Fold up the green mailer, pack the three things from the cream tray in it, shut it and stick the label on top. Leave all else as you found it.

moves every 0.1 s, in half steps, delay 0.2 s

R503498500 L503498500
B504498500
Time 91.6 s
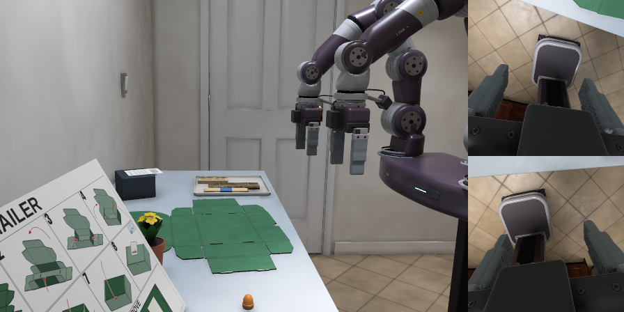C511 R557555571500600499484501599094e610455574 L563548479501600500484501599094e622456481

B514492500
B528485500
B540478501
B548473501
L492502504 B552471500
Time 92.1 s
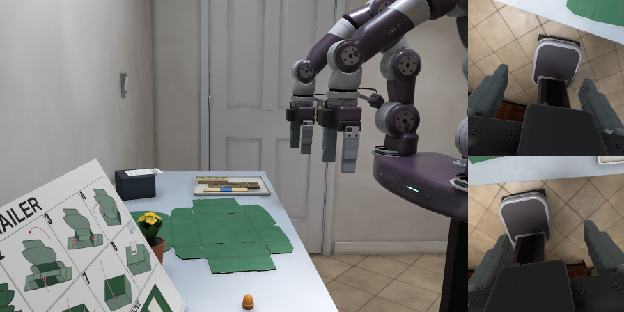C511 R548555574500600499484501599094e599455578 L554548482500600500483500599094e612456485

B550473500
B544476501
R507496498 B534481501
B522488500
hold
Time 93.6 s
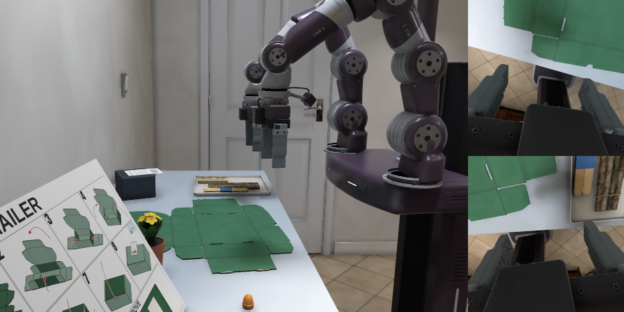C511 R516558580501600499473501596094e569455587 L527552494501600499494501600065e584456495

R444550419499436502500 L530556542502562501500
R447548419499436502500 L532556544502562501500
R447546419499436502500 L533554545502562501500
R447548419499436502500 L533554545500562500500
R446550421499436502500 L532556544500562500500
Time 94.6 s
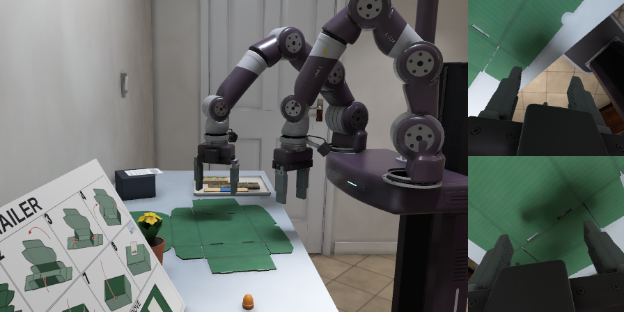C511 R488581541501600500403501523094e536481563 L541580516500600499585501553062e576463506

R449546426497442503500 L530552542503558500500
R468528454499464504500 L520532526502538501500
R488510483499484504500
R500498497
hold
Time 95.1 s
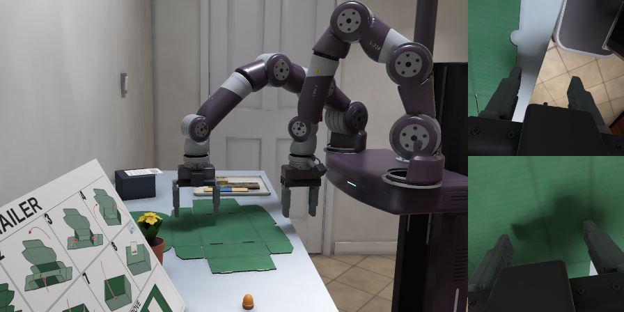C511 R478590527500600501401500483094e529496554 L547590523500600500599500516062e571468512

hold
hold
R500524500498502499500 L499522502
R500542500 L499542502498500499500
R499536502 L500534500
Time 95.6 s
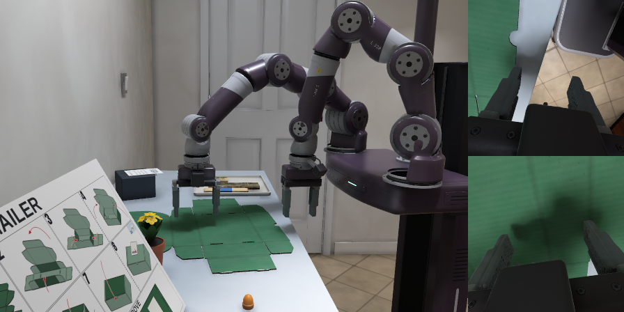C511 R478593527500600500401500484094e528497554 L547593523500600500599500517062e570469513

R499512502500500500500
L503498500502500501500
hold
hold
hold
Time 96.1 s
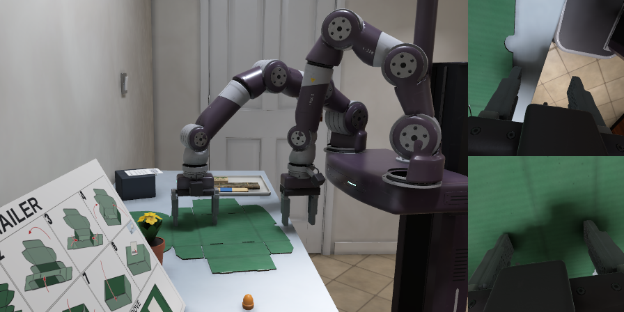C511 R477596527500600500401500484094e527500554 L547596523500600500599500516062e566472514

hold
R503498500
L503498503
hold
L502498501
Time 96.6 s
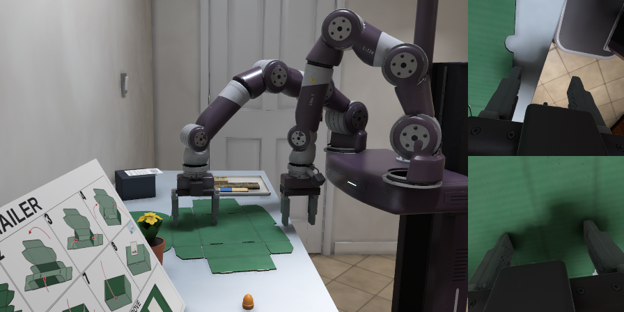C511 R477596527500600500401500484094e527500554 L546596523500600500599500517062e566472514

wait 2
R502504501
R502514501
R504520501
R504522501
R504528501502500501500
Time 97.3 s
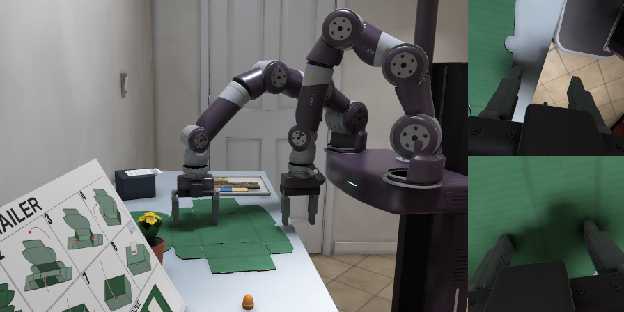C511 R477597527500600500401500484094e526501554 L547596524500600500599500517062e566472514

R504530501
hold
hold
R504532501 L498514496
R504534501 L497528495
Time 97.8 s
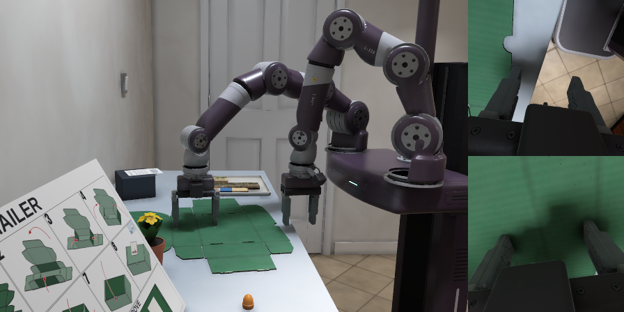C511 R477597527500600500401500484094e526501554 L547596524500600500599500517062e566472514

L497528495
L497518497
L500512497
hold
hold
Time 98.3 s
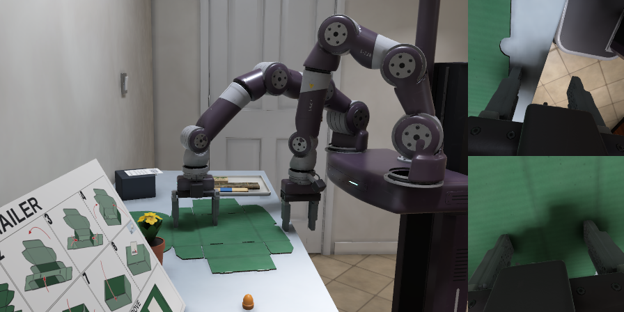C511 R477597527500600500401500484094e526502554 L547600523499600500599501517062e563475516

L495506496
L491502495
L485500496
L481500495
L485502496
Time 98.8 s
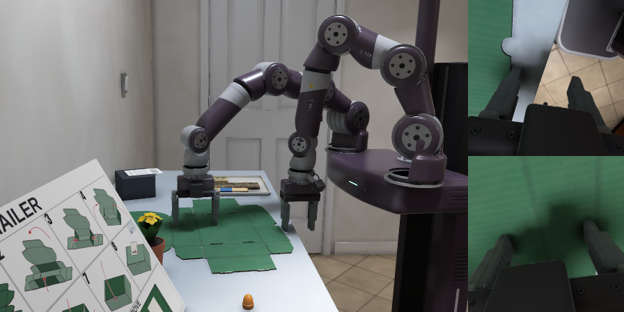C511 R477597527500600500401500484094e526502554 L545600523500600500599500516061e563476515

L490502497500500500500
L490502497
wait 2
L490494497
L487488497
L487482497
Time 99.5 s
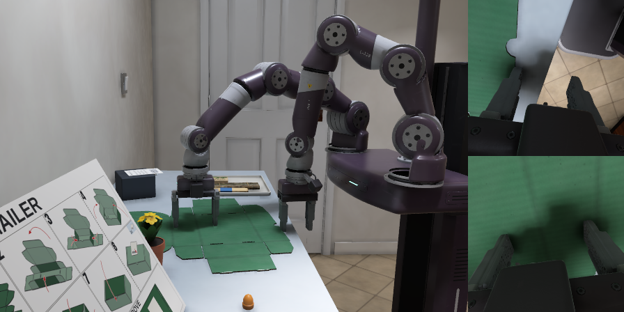C511 R477597527500600500401500484094e526502554 L545600523501600500599499516060e562476515

L484478497
L484478497
R504534501 L483478496
L480478497
L478478498
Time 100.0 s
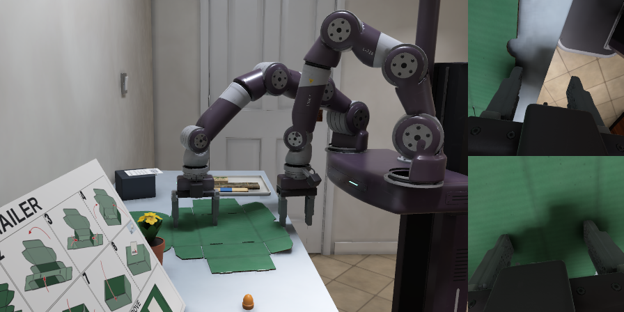C511 R477597527500600500401500484094e526502554 L544595522502600500599498516060e565472513

L476478498
L474478497
L467480496
R504536501 L461482494
L445484492
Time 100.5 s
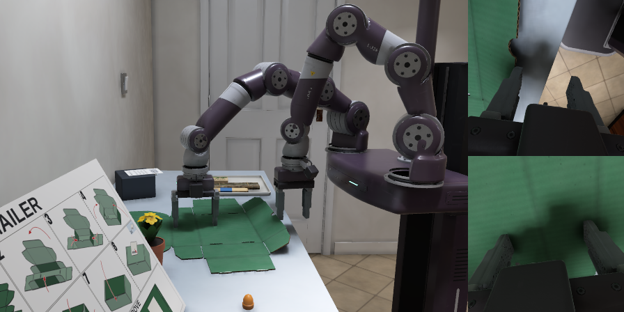C511 R477597527500600500401500484094e526502554 L542590522502600499599498516060e567469511

L426488489
L412502488
R504538501 L410520487
L429544489
L457556493
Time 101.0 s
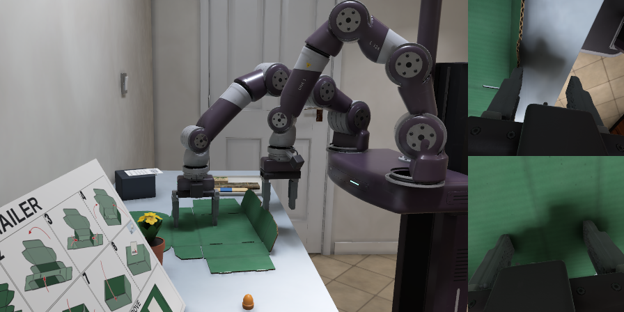C511 R477597527500600500401500484093e526502554 L525585519498600499599502516062e563470509

L476548498
R503536503 L484528497
R503534503
hold
hold
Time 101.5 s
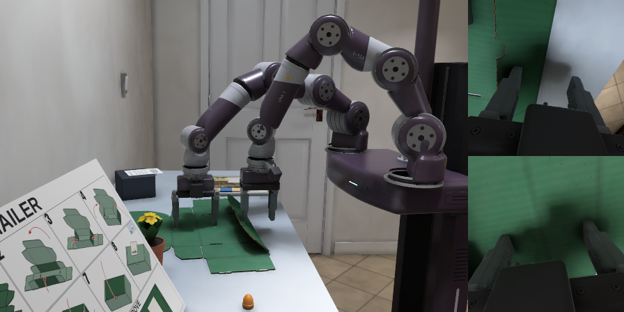C511 R477597527500600500401500484093e526502554 L519592518499600499599501516061e555477509

hold
L498512499
hold
hold
hold
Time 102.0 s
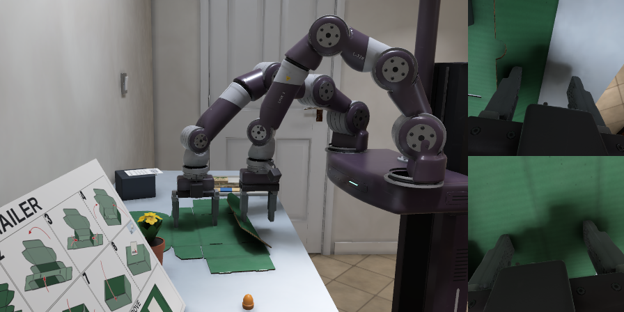C511 R477597527500600500401500484093e526502554 L519592518498600500599502516062e555477509

L527482504
L559456509
L585460512
L593482508
L592508487
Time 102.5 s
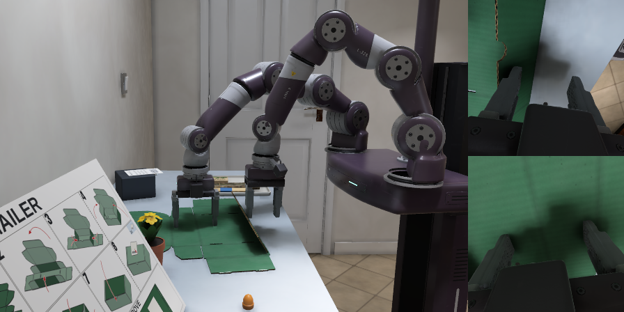C511 R477597527500600500401500484093e526502554 L527587520499600500599501516062e564470509

L581522463
L554532433
L527536412
L507538403499500502500
L495536404497500503500
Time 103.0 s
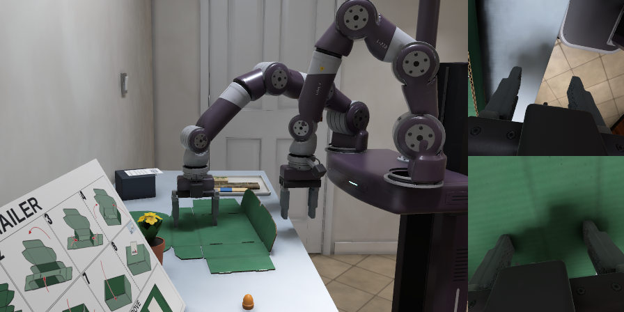C511 R477597527500600500401500484093e526502554 L546591511500600500599500516062e568468503

L472526416497500510500
L448514430496500517500
L435504447494500521500
L430498459495500522500
L429494471495500519500
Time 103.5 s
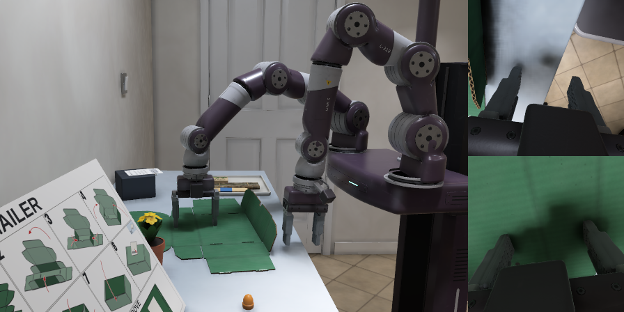C511 R477597527500600500401500484093e526501554 L540597490491600499598509516062e562473492

L427494482497500516500
Re498516496 L432496512500500500500e470508509
L438500542503500484500
L450502565504500473500
L465500575504500470500
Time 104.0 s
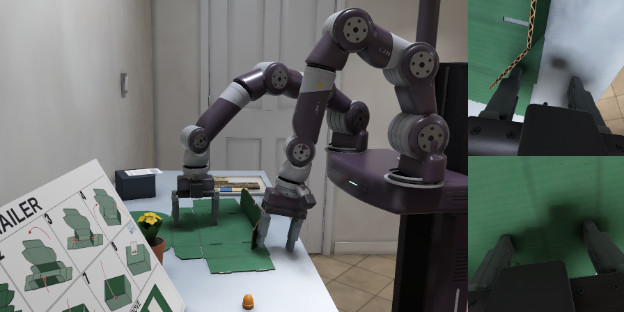C511 R477597527500600500401500484093e526502554 L524597488483599498597517516062e557476493

L486498581503500480500
L504500581502500491500
L510500552
L504500521
hold
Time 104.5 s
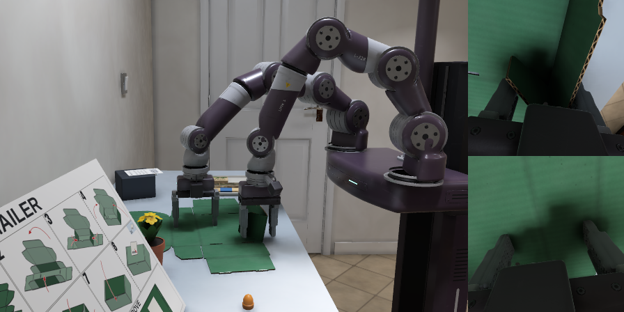C511 R477597527500600500401500484093e526502554 L519597507500600499599500516062e553479503

hold
L498502499
hold
L498502499
L496504499
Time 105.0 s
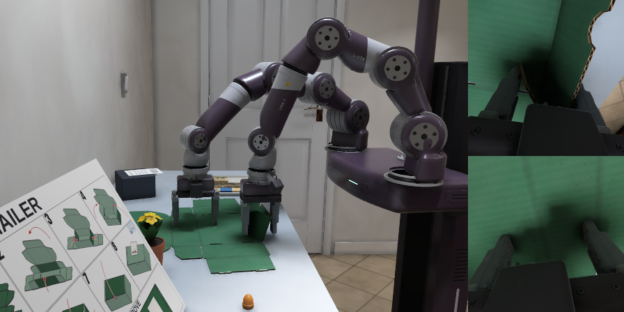C511 R477597527500600500401500484093e526502554 L520597508500600499599500516062e553478503

hold
hold
hold
L498500499500500500460
L498500499500500500460
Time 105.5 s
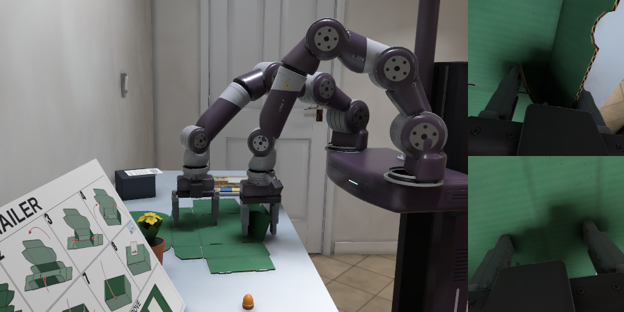C511 R477597527500600500401500484093e526502554 L519597508500600500599500516062e552479503

L498502499501500498460
L496504499501500498473
L496506499
L500510500
L500512500
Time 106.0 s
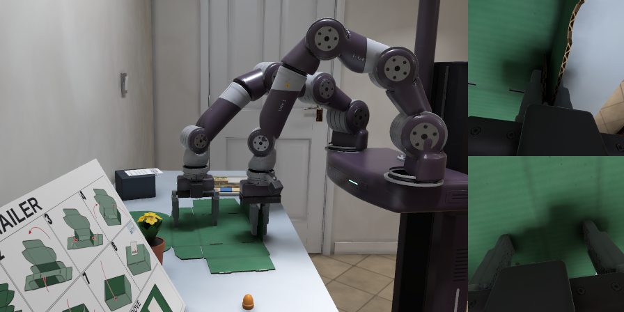C511 R477597527500600500401500484093e526502554 L519597508500600500599500517013e552479503

L500514500
L500516500
hold
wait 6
R497482513502498501460
R495464532502498501460
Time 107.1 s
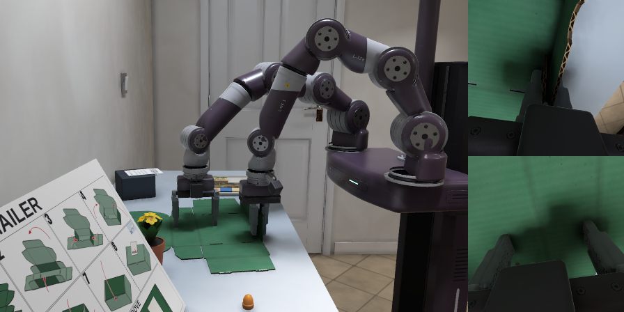C511 R477597527501600500401501484091e526502554 L519597508500600500599500517013e552479503

R482466560499498504460 L503516500
R478486588500500503467 L503514500
R473496601
R468496603
R473498601
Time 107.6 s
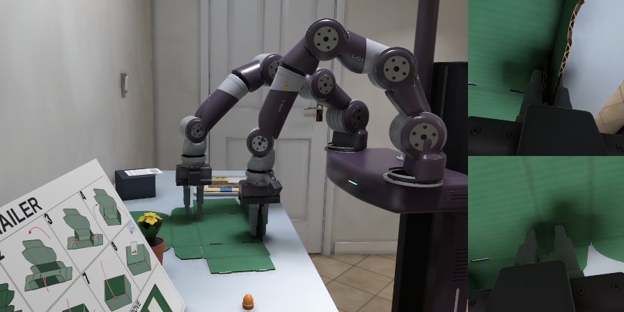C511 R473592544499600500401499484020e525495563 L519597508500600501599500517013e552479503

R473498601
R474502592
R479510578
R485524550
R496534525
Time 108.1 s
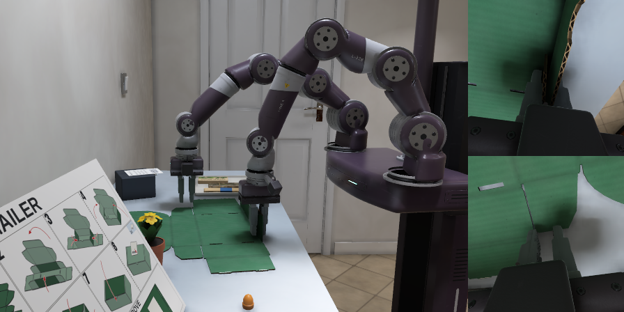C511 R466593568499600500401499483020e521495577 L519597508500600501599500517013e552479503

R501532506
R500522500
hold
hold
hold
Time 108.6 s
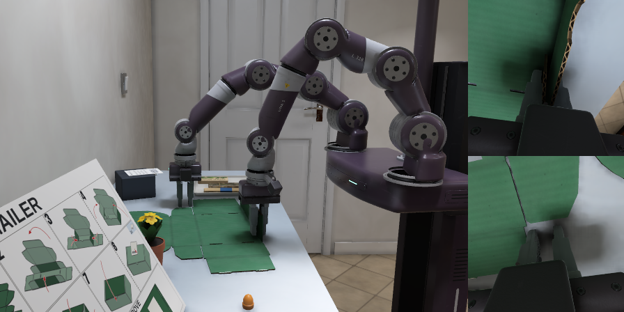C511 R465598571499600500401499483020e519499578 L519597508500600501599500517013e552479503

R498508496
R495506491
R495506483
R498506478
R502506481
L503514500
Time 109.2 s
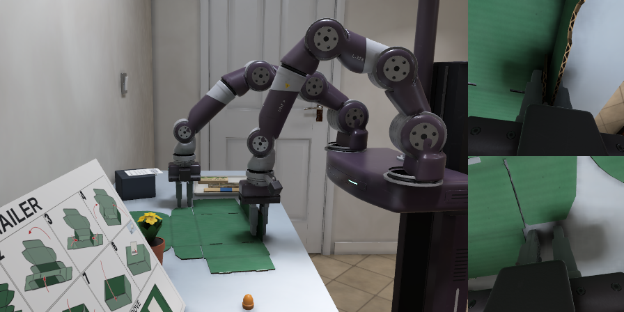C511 R465598570500600501401500483020e519500577 L519597508500600501599500517013e552479503

hold
hold
R503504490
R503504487
hold
hold
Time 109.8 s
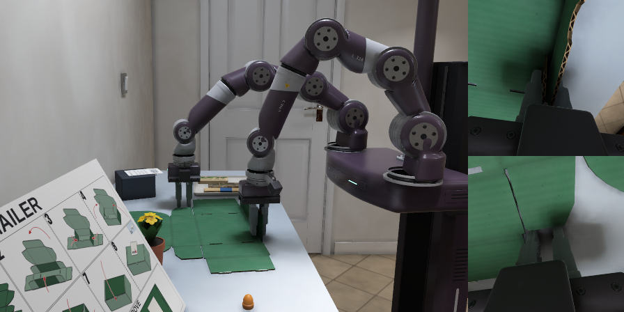C511 R465598568499600501401499483020e519500577 L519597508500600501599500517013e552479503

hold
R503496490
R503488490
R504480488
R506474487498500499500
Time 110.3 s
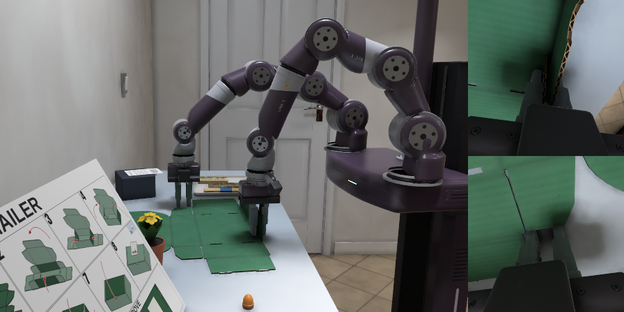C511 R464597568499600501401499484020e520499576 L519597508500600501598499517013e552479503

R507474485
R504474485
R503476487497500503500
R503476484498500506500
R503476480497500507500
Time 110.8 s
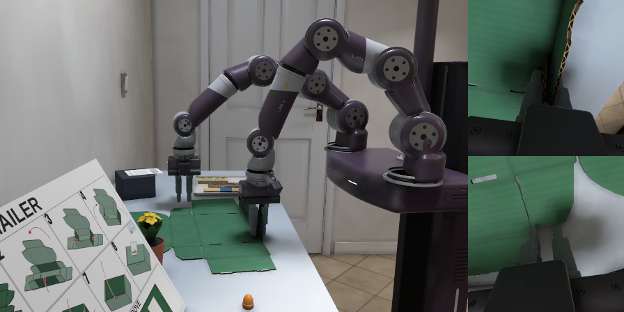C511 R466590564498600500401498484020e522495575 L519597508500600501598500518013e552479503

R505478471498500509500
R508478455497500510500
R512482438496500512500
R512492428495500509500
R513508426
